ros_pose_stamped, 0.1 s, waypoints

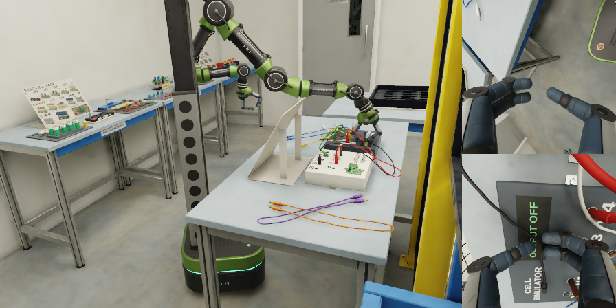R 697 -346 917, -5 2 -100, -93 36 5, 10, tips 0 -14 129, 12 13 131, -12 13 131. L 258 219 966, 54 0 -84, -84 0 -54, 20, tips 0 19 130, 12 -18 131, -12 -18 131. Base. Camera 74 -1888 1505, 1 93 -36, 100 -3 -7
right_pose: {position: {x: 0.6970, y: -0.3463, z: 0.9168}, orientation: {x: 0.567, y: -0.823, z: -0.021, w: 0.015}}
right_gripper: {position: 0.0101}
right_thumb: {thumb_x: 0.0000, thumb_y: -0.0141, thumb_z: 0.1295}
right_index: {index_x: 0.0115, index_y: 0.0130, index_z: 0.1306}
right_middle: {middle_x: -0.0115, middle_y: 0.0132, middle_z: 0.1307}
left_pose: {position: {x: 0.2578, y: 0.2190, z: 0.9656}, orientation: {x: -0.677, y: 0.681, z: -0.199, w: 0.197}}
left_gripper: {position: 0.0200}
left_thumb: {thumb_x: 0.0000, thumb_y: 0.0191, thumb_z: 0.1297}
left_index: {index_x: 0.0115, index_y: -0.0178, index_z: 0.1307}
left_middle: {middle_x: -0.0115, middle_y: -0.0180, middle_z: 0.1306}
base: {forward: 0.0000, left: 0.0000, turn_left: 0.000}

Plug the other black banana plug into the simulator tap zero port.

right_pose: {position: {x: 0.6977, y: -0.3471, z: 0.9175}, orientation: {x: 0.565, y: -0.825, z: -0.020, w: 0.013}}
right_gripper: {position: 0.0105}
right_thumb: {thumb_x: 0.0000, thumb_y: -0.0144, thumb_z: 0.1300}
right_index: {index_x: 0.0115, index_y: 0.0130, index_z: 0.1313}
right_middle: {middle_x: -0.0115, middle_y: 0.0141, middle_z: 0.1310}
left_pose: {position: {x: 0.2571, y: 0.2185, z: 0.9659}, orientation: {x: -0.678, y: 0.678, z: -0.202, w: 0.198}}
left_gripper: {position: 0.0198}
left_thumb: {thumb_x: 0.0000, thumb_y: 0.0199, thumb_z: 0.1299}
left_index: {index_x: 0.0115, index_y: -0.0182, index_z: 0.1312}
left_middle: {middle_x: -0.0115, middle_y: -0.0179, middle_z: 0.1307}
base: {forward: -0.0001, left: -0.0002, turn_left: 0.000}
